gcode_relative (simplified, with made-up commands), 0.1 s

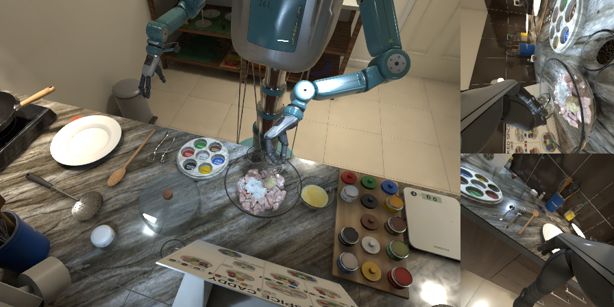R 382 -405 103, 0 0 -100, 100 0 0, 96, tips 15 -12 123, 21 106 124, 4 106 125. L 533 214 137, 54 47 -70, -72 68 -11, 0, tips 13 -37 125, 24 -48 125, 6 -53 126. Base. Camera 1050 316 796, -55 -30 -78, -47 88 -1

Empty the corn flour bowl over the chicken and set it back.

T2 G91 G1 X-8.5 Y3.2 Z1.5 A-3.5 B0.5 C2.1 S0.3
